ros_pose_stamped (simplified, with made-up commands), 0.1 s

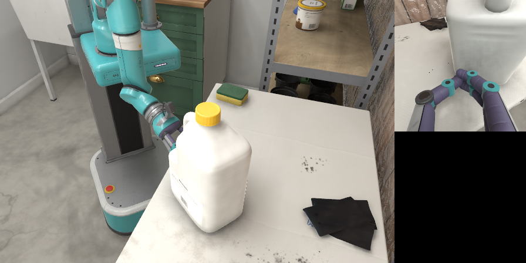R 567 47 51, 87 32 -37, 34 -94 0, 0, tips 0 -4 119, 10 1 122, -10 4 122. Camera 1078 -180 606, -68 33 -66, 43 90 0
pose: {position: {x: 0.5670, y: 0.0467, z: 0.0506}, orientation: {x: -0.816, y: -0.145, z: -0.551, w: 0.097}}
gripper: {position: 0.0000}
thumb: {thumb_x: 0.0000, thumb_y: -0.0035, thumb_z: 0.1190}
index: {index_x: 0.0097, index_y: 0.0009, index_z: 0.1221}
middle: {middle_x: -0.0097, middle_y: 0.0037, middle_z: 0.1220}

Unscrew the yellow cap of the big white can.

pose: {position: {x: 0.5765, y: 0.0476, z: 0.0507}, orientation: {x: -0.816, y: -0.145, z: -0.551, w: 0.097}}
thumb: {thumb_x: 0.0000, thumb_y: -0.0053, thumb_z: 0.1199}
index: {index_x: 0.0097, index_y: 0.0031, index_z: 0.1230}
middle: {middle_x: -0.0097, middle_y: 0.0035, middle_z: 0.1222}
